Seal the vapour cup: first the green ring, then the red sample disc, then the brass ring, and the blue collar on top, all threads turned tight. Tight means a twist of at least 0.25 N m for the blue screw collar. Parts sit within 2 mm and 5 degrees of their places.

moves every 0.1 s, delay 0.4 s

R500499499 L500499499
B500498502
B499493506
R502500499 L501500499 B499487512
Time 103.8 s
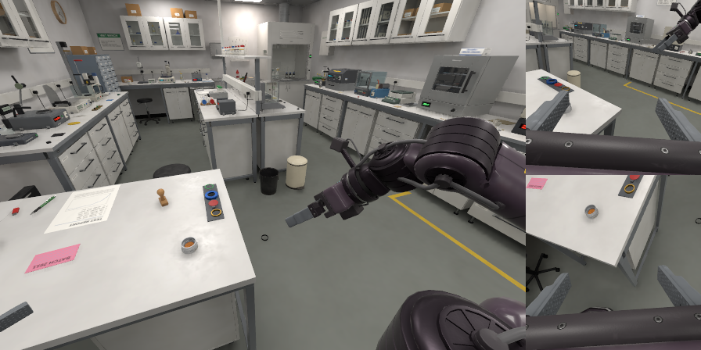C530 R521580343444575535568518571110e612556272 L422582286560507580580498440110e397597158

B499480519
B499474525
B498468530
B498462535
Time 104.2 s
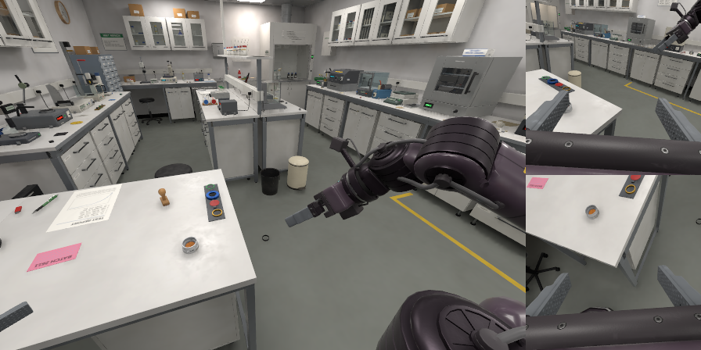C530 R522580343444575535568518571110e613556272 L422582286560507580580498440110e398597158

L502499500 B498457540
B498452545
B498448549
B498445552
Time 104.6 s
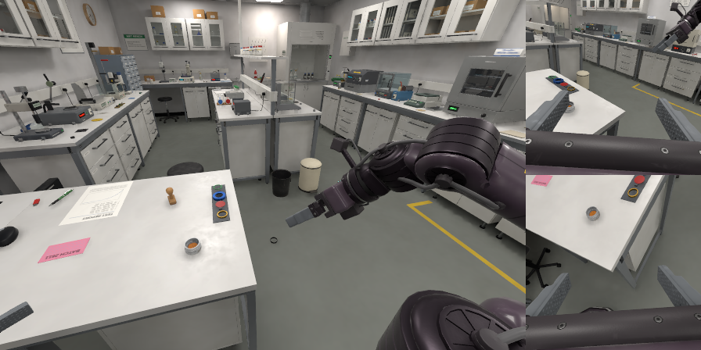C530 R522580344444575535568518571110e611556269 L422582286560507580580498440110e395597158

B498442555
B498439557
B498437559
R501500500 B498437559
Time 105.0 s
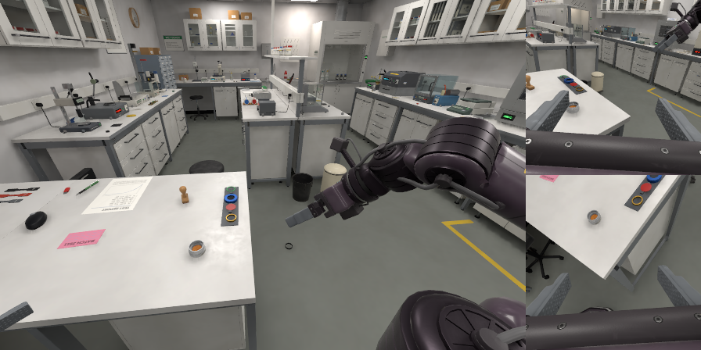C530 R521580344444575535568518571110e612556272 L422582286560507580580498440110e397597158

B498437560
B498437560
B498438558
B498440556
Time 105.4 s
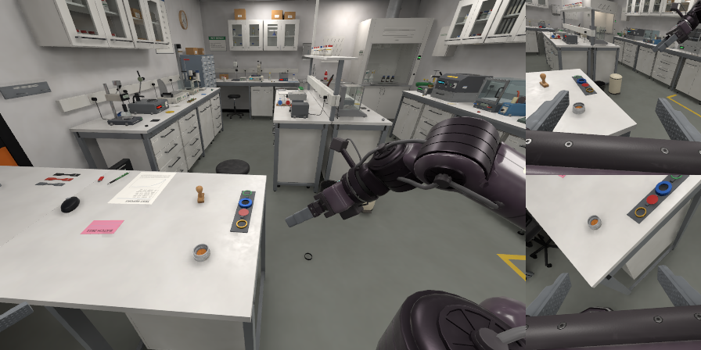C530 R521580344444575535568518571110e611556272 L421582286560507580580498440110e397597158

B498442554
B498445552
B498449548
B498453544
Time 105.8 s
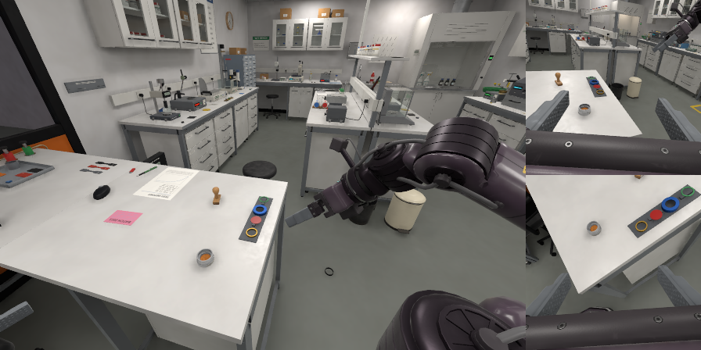C530 R521580344443575535568519571110e611556272 L421582286560507580580498440110e397597158

B498458539
B498464535
B499469530
B499475524
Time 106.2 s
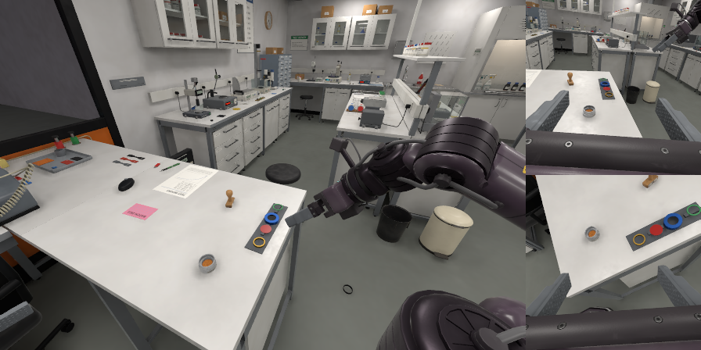C530 R521580344443575535568519571110e611556272 L421582286560507580580498440110e396597157

B499481517
B499488511
B499494506
hold
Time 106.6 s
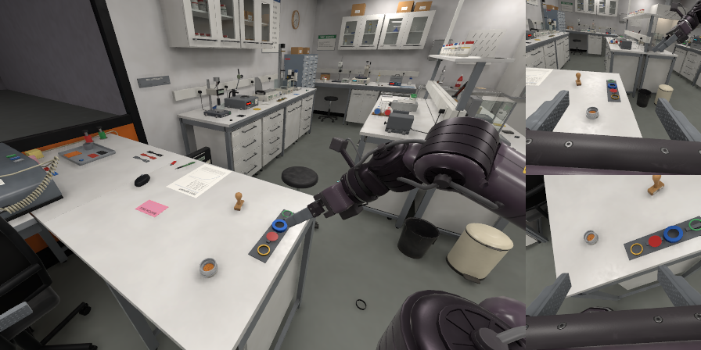C530 R521580343443575535568519571110e611556272 L421582286560507580580498440110e396597157

hold
hold
hold
hold
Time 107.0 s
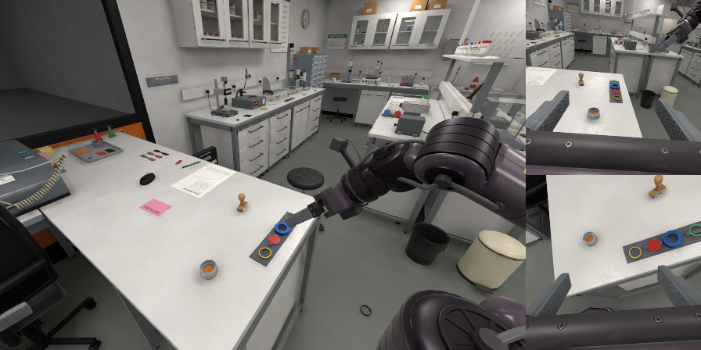C530 R521580343443575535568519571110e611556272 L421582285560507580580498440110e397597157

R502502508500501500460
R502504518500502499460
R501509528500503498460
R502514536500505498500
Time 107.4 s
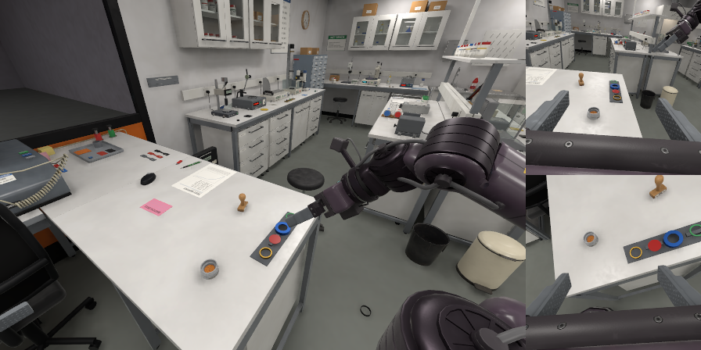C530 R521580343444575535568518571110e612556272 L422582286560507580580498440110e397597158

R503520540500506497460
R504524541500507496468
R504526541500508496500
R504527541500508497500
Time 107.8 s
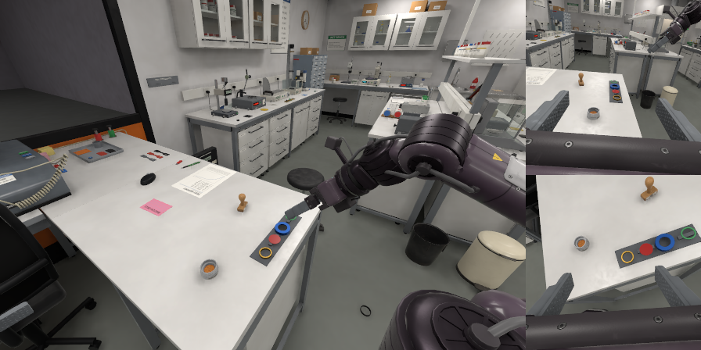C530 R522585356447576537572517567089e611553280 L422582286560507580580498440110e397597158

R503528541501507497500
R504528540501507496500
R504529539500508496500
R503529539500508496500
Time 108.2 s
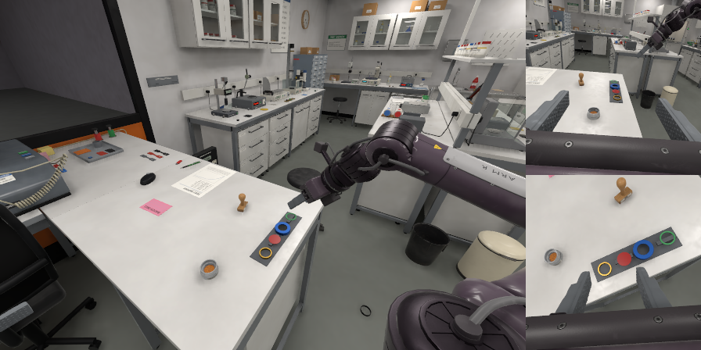C530 R524596375455579541580514559057e607551293 L422582286560507580580498440110e397597157

R503530538501507496500
R503530538501507496500
R503530538501508497500
R503532536500508497500
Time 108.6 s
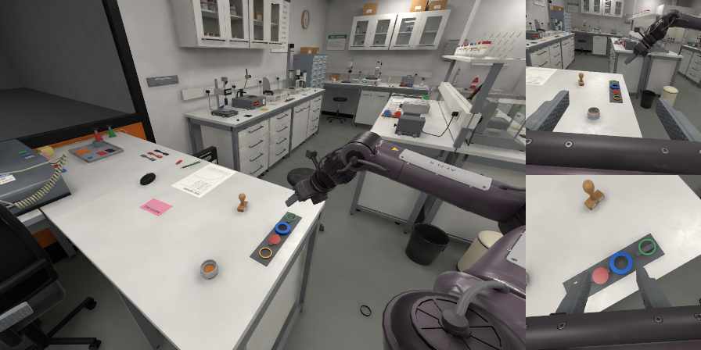C530 R526610393465582545586509550057e600553306 L422582285560507580580498440110e397597157

R503533531500507496500
R502531526501506497500
R502528516501505498500
R502523507501504498500
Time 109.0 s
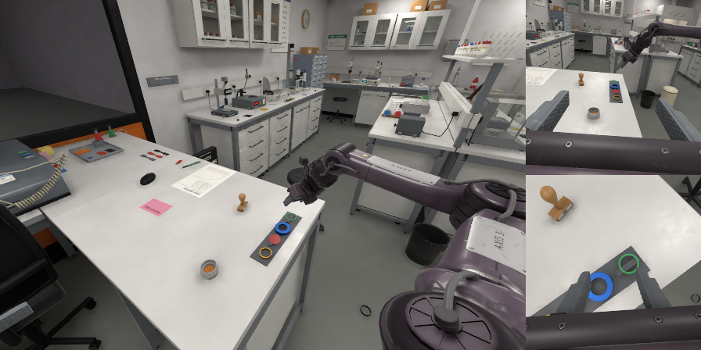C530 R527625410475584548592505540057e591560318 L422582285560507580580498440110e397597157

R501515502501503498500
R500508500500502499500
R500504499
hold
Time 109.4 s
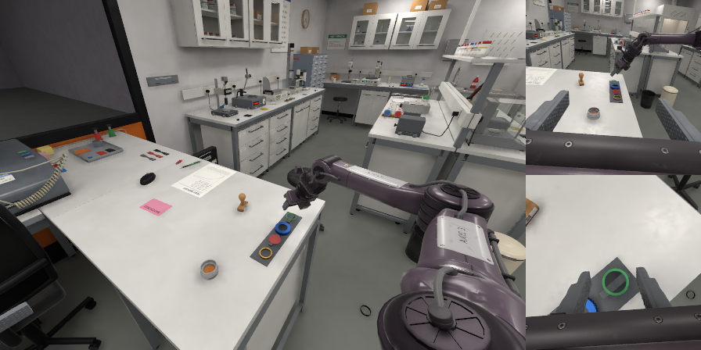C530 R529638418482585550594501533057e585565323 L422582285560507580580498440110e398597157

hold
hold
hold
hold
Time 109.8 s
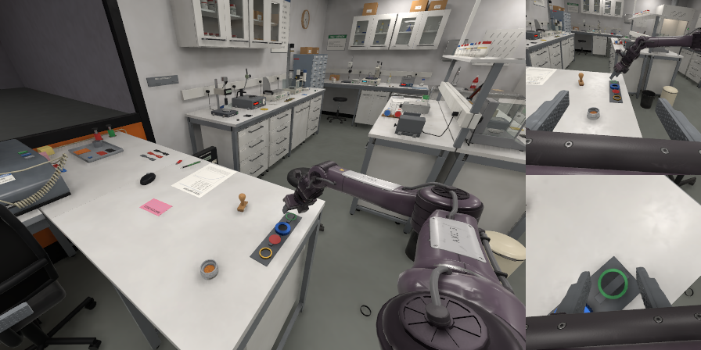C530 R529641418484585550595500531057e584566324 L422582285560507580580498440110e397597157

R500497497
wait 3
R499506499
R498513498
R499513498
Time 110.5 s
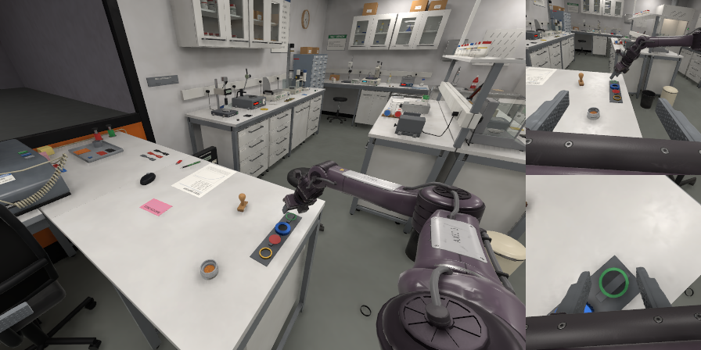C530 R529641418483585550595500531057e584566324 L422582285560507580580498440110e397597157

R500509499
R500506498
R500503498
R500501499
hold
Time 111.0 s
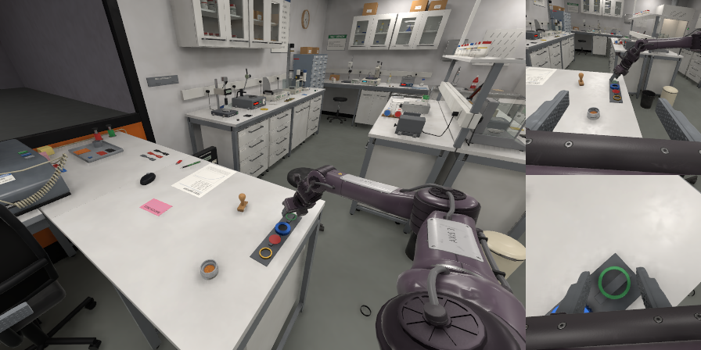C530 R528645418484585550595500531057e583567325 L422582285560507580580498440110e397597157

hold
R500498499500500500483
hold
hold
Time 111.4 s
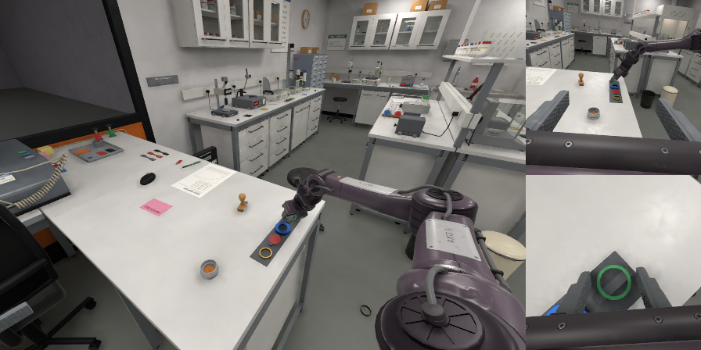C530 R528647418483585550595500531057e583567325 L422582285560507580580498440110e397597157

hold
R500499498
hold
hold
R500499499501500500494
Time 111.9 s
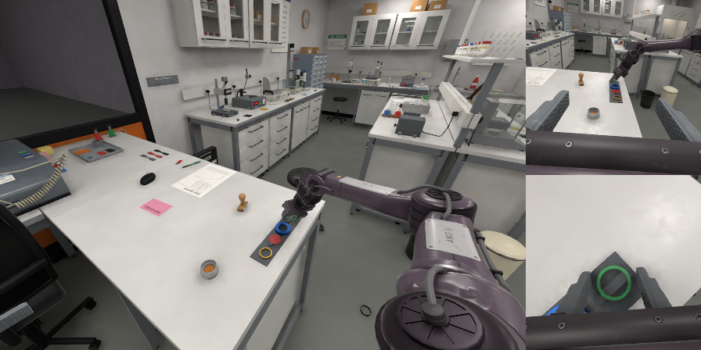C530 R528647418483585550595500531056e583567325 L422582285560507580580498440110e397597157

hold
hold
R500490498
R497481495499499499500
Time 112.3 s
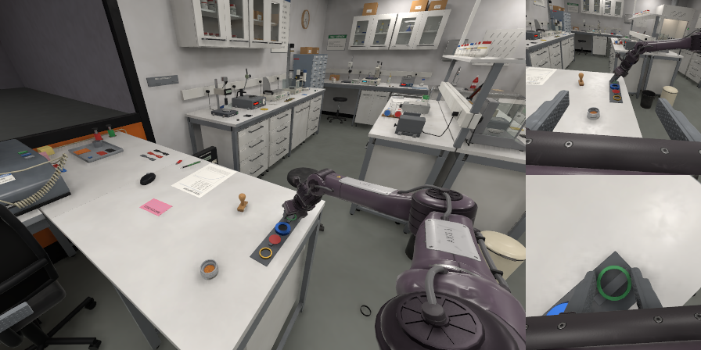C530 R528647418483585550595500531043e583567325 L422582285560507580580498440110e397597157

R487477486498496499500
R477479476498494499500e500494501
R470483468497494498500e497495503
R466489464497493498500e495499504
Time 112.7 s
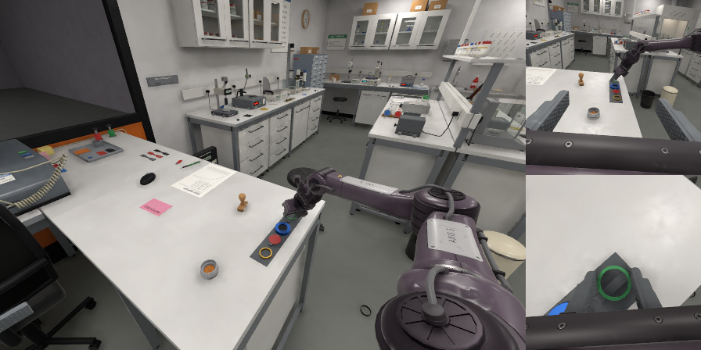C530 R527643417483585550595500532043e584566324 L422582285560507580580498440110e397597157

R463494462497493498500e492502506
R463495462496493498500e489504508
R463496462496493498500e485505510
R463498462497493498500e483504511
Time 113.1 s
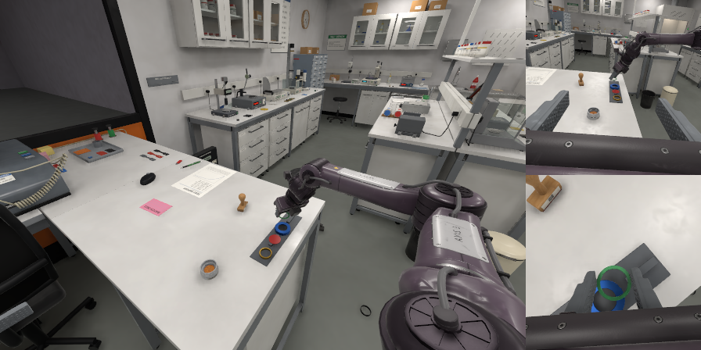C530 R515636405481587545591499541043e584564325 L422582285560507580580498440110e397597157

R463498462497492498500
R463498462497492498500
R463498462497493498500
R464499462497493498500
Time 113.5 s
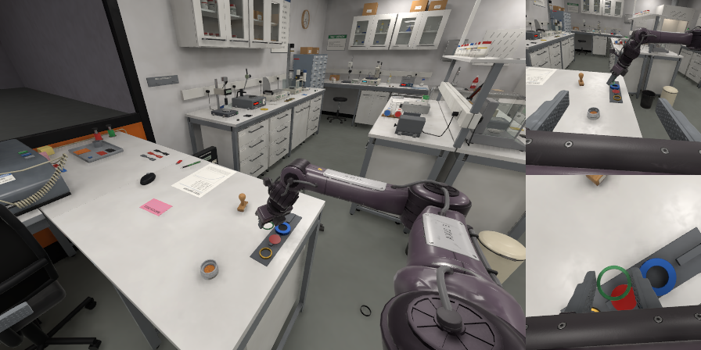C530 R498635389479590538586499551043e578566328 L422582285560507580580498440110e397597157

R464499463496493498500
R463500463496493498500e465498513
R465501465497493498500e465488512
R468502468498493498500e466485510
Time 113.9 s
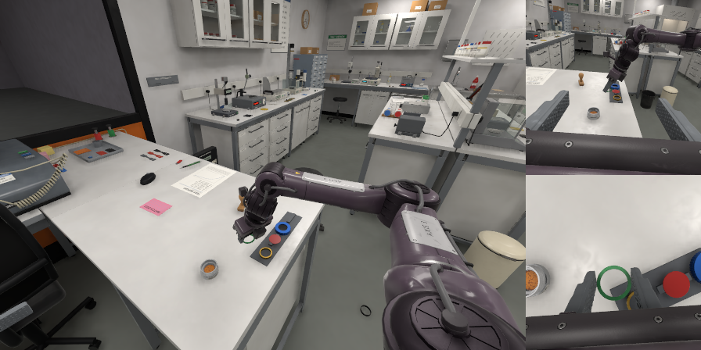C530 R481634372478592532580499560043e568568334 L422582285560507580580498440110e398597157

R474504474498495499500e471488507
R480505482498496499500e477491505
R488506492e485496503
R495507498499498500500
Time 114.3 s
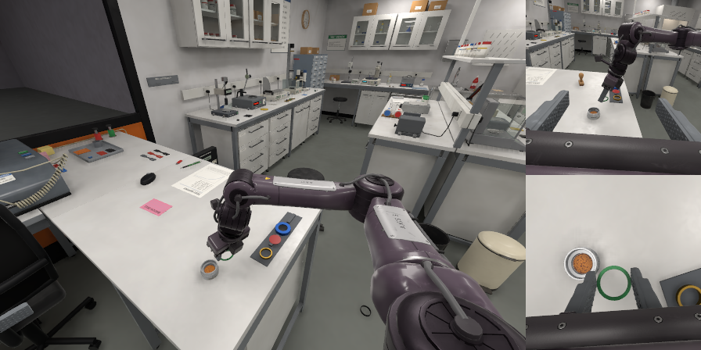C530 R467635359478594525574499568043e557567338 L422582285560507580580498440110e398597157

R499504500
hold
hold
hold
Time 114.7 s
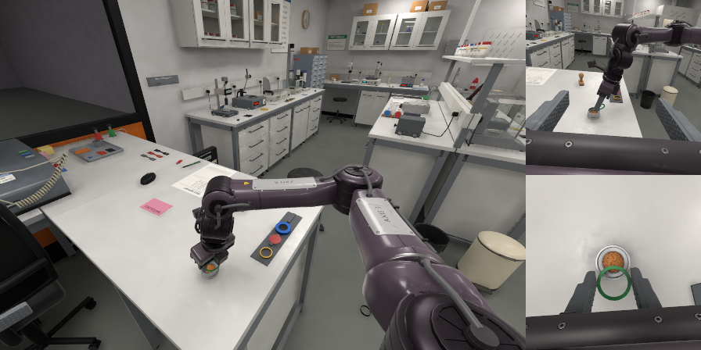C530 R459638353478595522570500572043e547562341 L422581285560507580580498440110e398597157

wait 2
R501500500
hold
R502500500
hold
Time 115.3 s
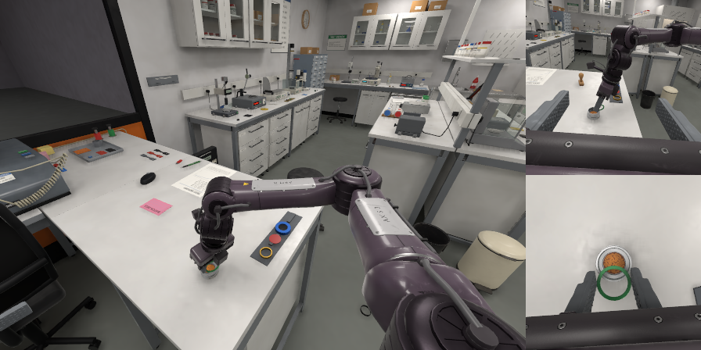C530 R459638353478595521569500572043e547562340 L422581285560507580580498440110e398597157

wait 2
R497504503
R494509506
R493508506
R494505505
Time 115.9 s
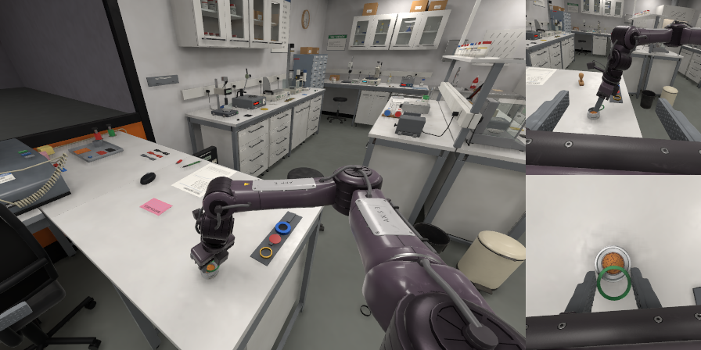C530 R459638353478595521569500572043e547563340 L422581285560507580580498440110e398597157

R496502504
R497500503
hold
R499499501
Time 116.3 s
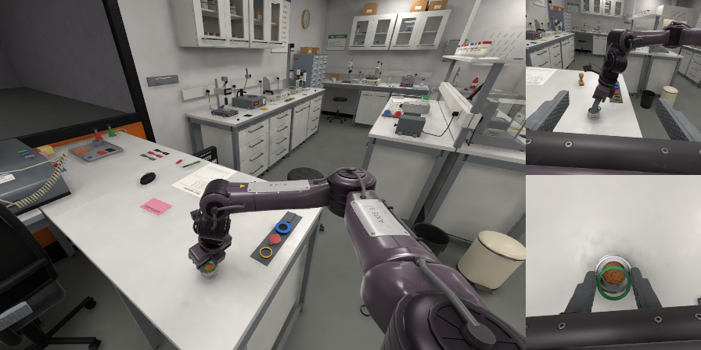C530 R456642356478595521569500572043e544564341 L422581285560507580580498440110e398597157

hold
hold
hold
R501500499500500500514
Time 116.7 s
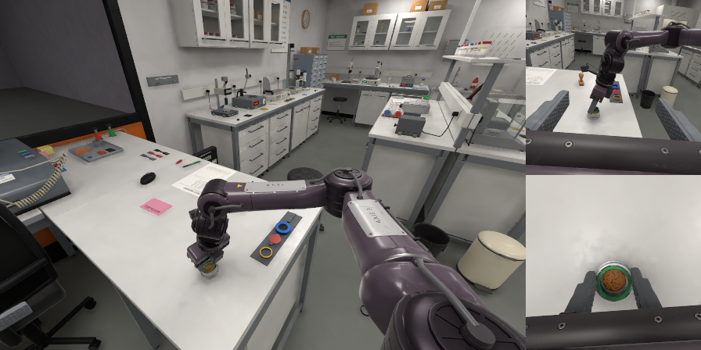C530 R455642357478595521569500572043e543564341 L422581285560507580580498440110e398597157

hold
hold
hold
hold
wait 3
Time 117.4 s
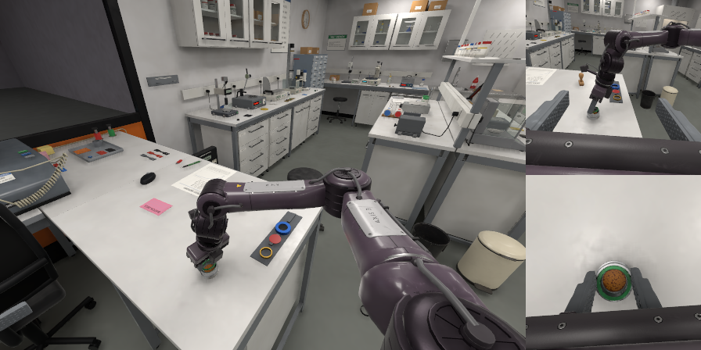C530 R454642357478595521569500572045e543564341 L422581285560507580580498440110e398597157

R504490501501501500500
R508481504501503501500
R520481511502506502500
R534486518504508502500
R543491523504510503500
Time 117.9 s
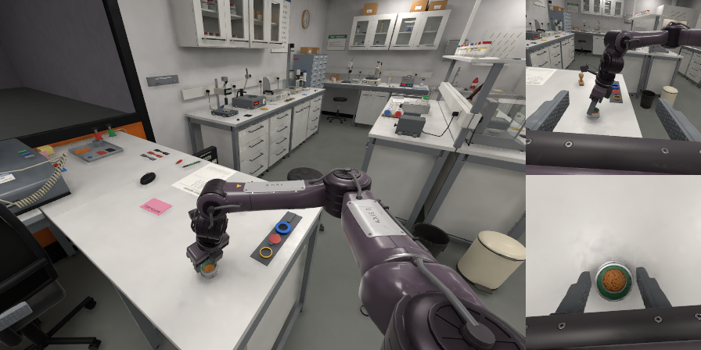C530 R455642357478595521569500572057e543564341 L422581285560507580580498440110e398597157

R546494526504511503500
R548497527505511503500
R547498526505511503500
R548500526505511503500e538495483
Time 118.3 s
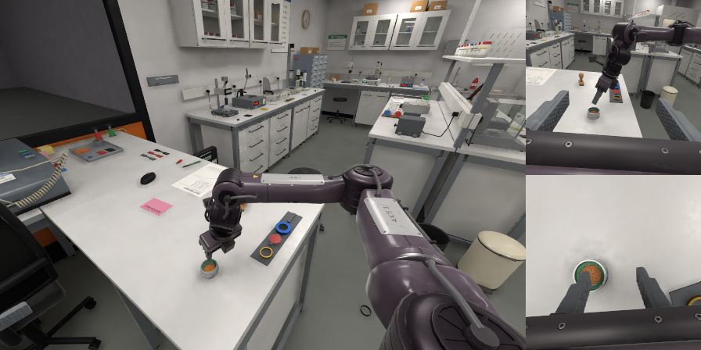C530 R468634365478593529578499563057e557562339 L422581285560507580580498440110e398597157

R547501526505511503500
R545503524504510503500
R541506521504509503500
R531510516504508502500
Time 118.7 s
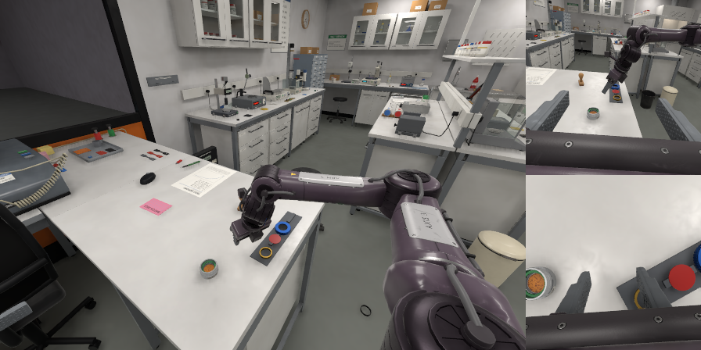C530 R489634377479589540588499548057e575561331 L422581285560507580580498440110e398597157

R520514511503506501500
R510513505502504501500
R503510500501503501500
R500504499
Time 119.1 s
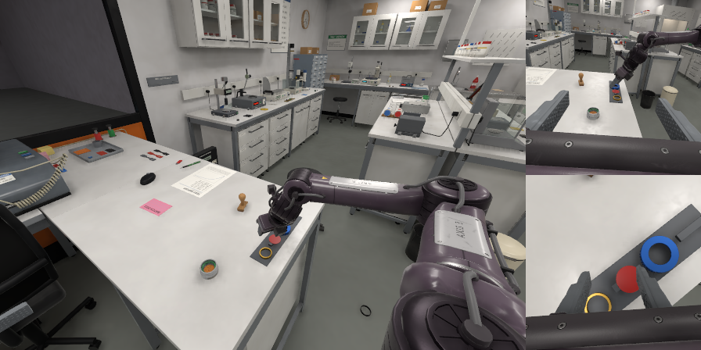C530 R506637386482586548594500535057e586561323 L422582285560507580580498440110e397597157

hold
hold
hold
hold
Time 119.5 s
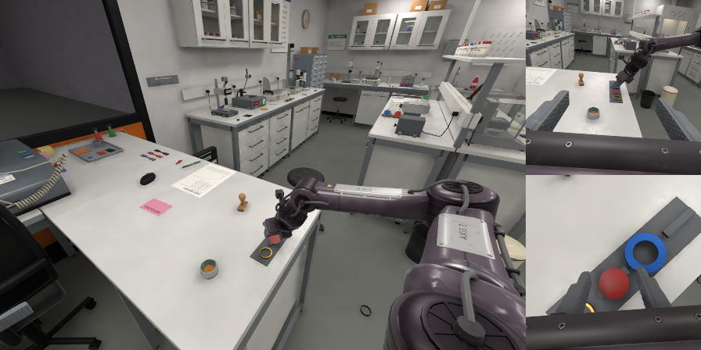C530 R509642388483585550595500531057e587561322 L422582285560507580580498440110e397597157

hold
R499499498
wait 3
R501504499
R501508499
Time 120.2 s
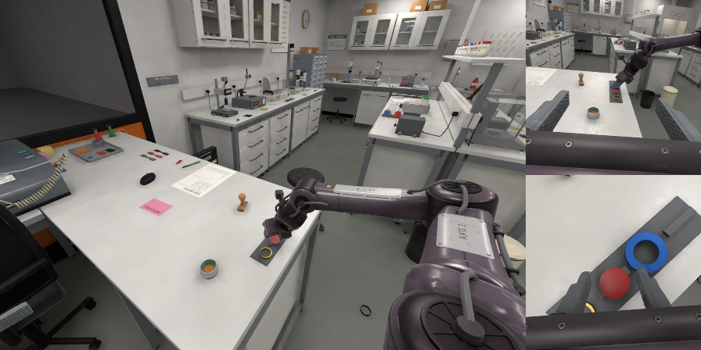C530 R509642388483585550595500531057e586561323 L422582285560507580580498440110e397597157

R501509498
R500508499
R500506499
R500504499
hold
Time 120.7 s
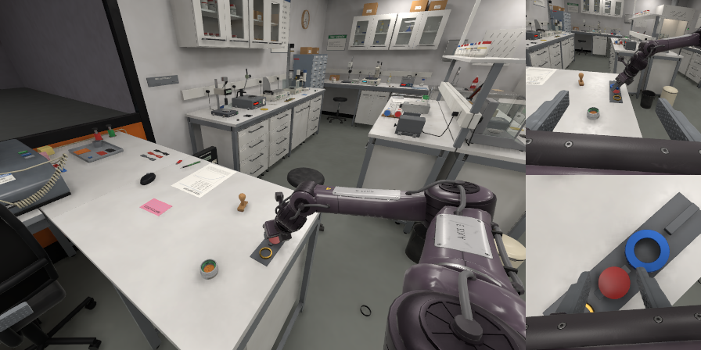C530 R509645388483585550595500531057e586562323 L422582285560507580580498440110e397597157

hold
R501499499500500500483
hold
hold
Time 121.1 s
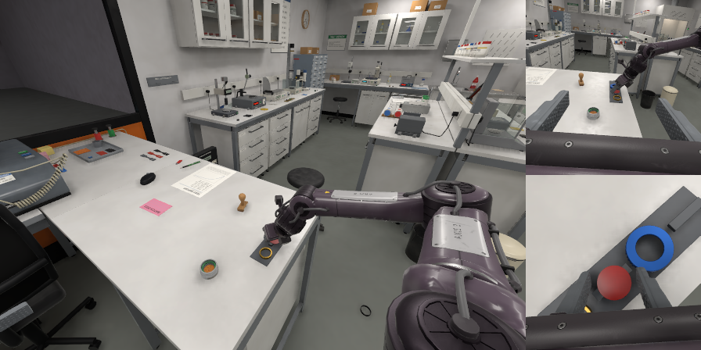C530 R509647388483585550595500531057e586562323 L422582285560507580580498440110e397597157

R500499499
hold
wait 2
R500499499500500500495
hold
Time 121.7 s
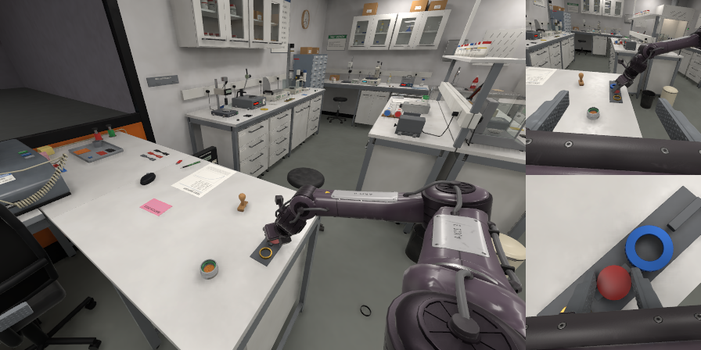C530 R509647388484585550595500531043e586562323 L422582285560507580580498440110e397597157

hold
R500490498500499500500
R497480496499497499500
R487476488498495498500
R475478480497492497500
R465484473495490497500
R459490469494489497500
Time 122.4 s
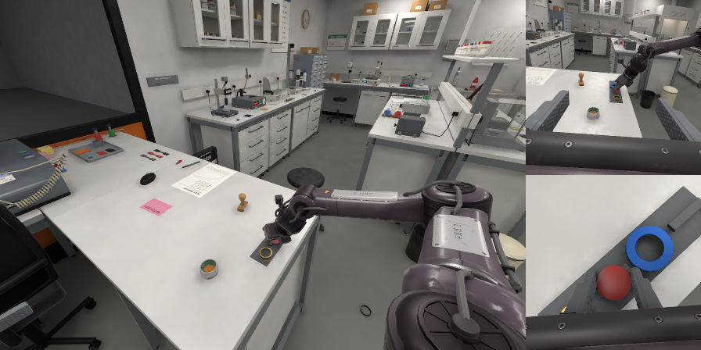C530 R509644387483585549595500532043e586562323 L422582285560507580580498440110e397597157

R457495467495489497500e467499520
R457497467495489496500
R457497467495489496500
R457499467495489497500
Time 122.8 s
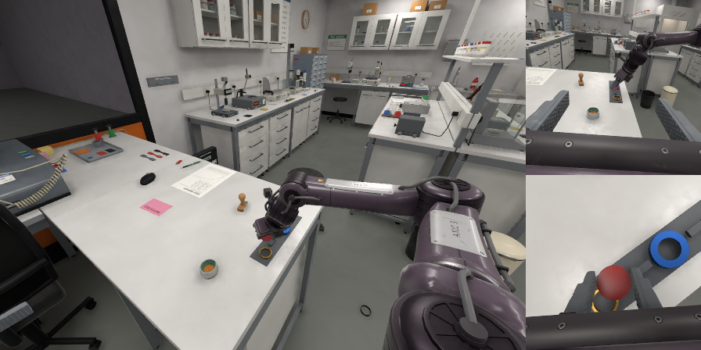C530 R496636378480589542590499544043e578562329 L422582285560507580580498440110e397597157

R460501470495490497500
R464502473495491497500
R469504479496492498500
R477507485497494499500
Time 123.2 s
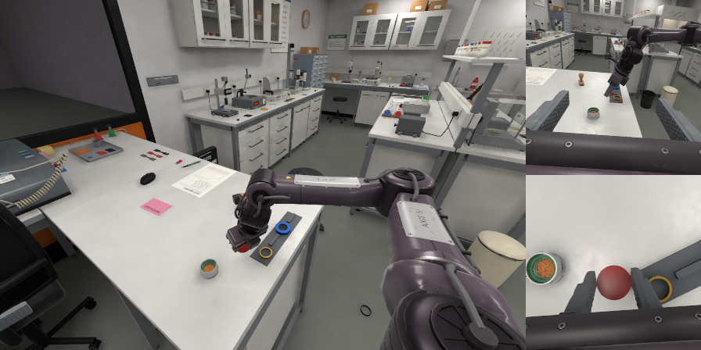C530 R477635364479593531581498559043e562561337 L422581285560507580580498440110e398597157

R487508493498496500500
R494507499499497500500
R499504500
hold
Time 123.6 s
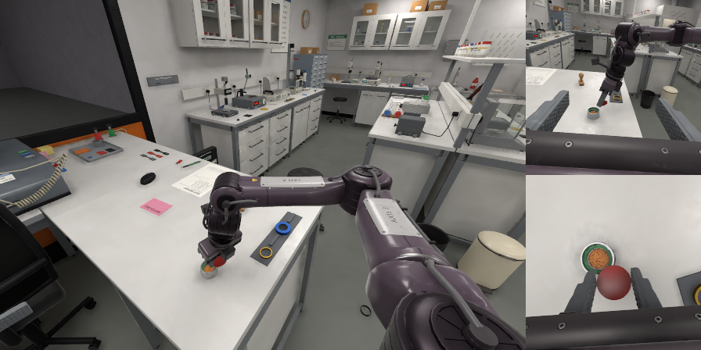C530 R461637354480595522572500569043e548563340 L422581285560507580580498440110e398597157

hold
hold
hold
hold
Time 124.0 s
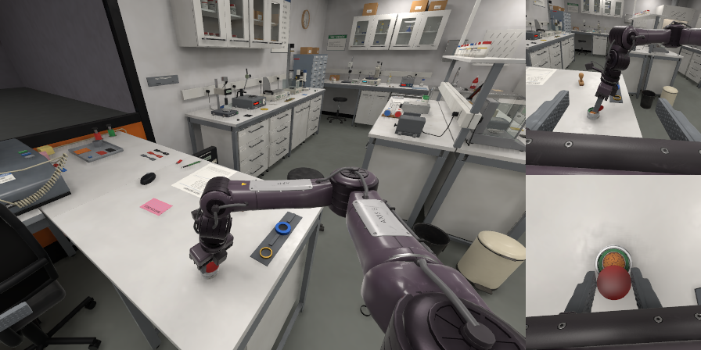C530 R458640353479596520570500572043e546564340 L422581285560507580580498440110e398597157

R501499500
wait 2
R498503503
R495506506
R494506506
R495504505
R496502504e492499500
